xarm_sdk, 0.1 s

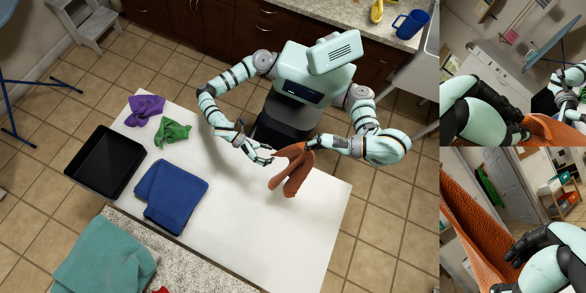R 538 -19 1128, -49 84 -25, 87 50 -1, 30, tips 12 18 105, 18 60 105, 3 61 105. L 544 73 1313, 11 -41 -91, -24 87 -42, 0, tips 13 -30 104, 18 -42 105, 3 -43 104. Base. Camera 923 -51 2014, -34 -16 -93, -45 89 1
right.set_servo_cartesian([538.3, -19.0, 1127.5, -178.3, -75.8, 118.3])
right.set_gripper_position(312)
right.move_thumb(12.2, 18.1, 104.6)
right.move_index(17.5, 60.0, 105.0)
right.move_middle(3.5, 60.6, 105.1)
left.set_servo_cartesian([543.7, 72.9, 1312.8, -154.9, -0.1, -164.9])
left.set_gripper_position(2)
left.move_thumb(13.2, -29.8, 104.5)
left.move_index(18.1, -42.0, 105.5)
left.move_middle(3.4, -43.2, 104.5)
base.move(0.0, 0.0, 0.0)

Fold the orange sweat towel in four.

right.set_servo_cartesian([529.2, -4.1, 1124.0, -178.4, -75.8, 118.4])
right.set_gripper_position(313)
right.move_thumb(12.3, 17.7, 104.6)
right.move_index(17.5, 60.2, 105.1)
right.move_middle(3.5, 60.8, 105.1)
left.set_servo_cartesian([543.3, 72.7, 1313.1, -154.9, -0.1, -164.9])
left.set_gripper_position(3)
left.move_thumb(18.2, -67.9, 81.4)
left.move_index(14.1, -14.1, 88.5)
left.move_middle(4.3, -31.7, 97.8)
base.move(0.2, 0.0, 0.0)
